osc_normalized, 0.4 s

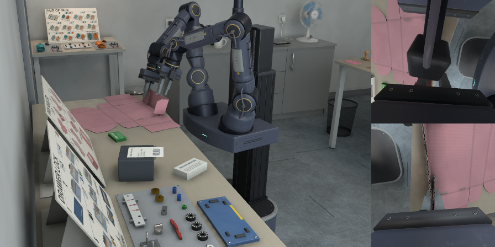R 365 -179 40, 34 7 -94, 94 0 34, 7. L 345 -50 90, 33 -10 -94, -94 0 -33, 25. Base. Camera 1228 1650 659, -48 -80 -35, -86 51 1

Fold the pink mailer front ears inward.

[0.000, 0.000, 0.000, 0.000, 0.000, 0.000, 0.99, 0.009, 0.366, 0.103, 0.022, -0.001, 0.011, 0.37, 0.000, 0.000, 0.000]
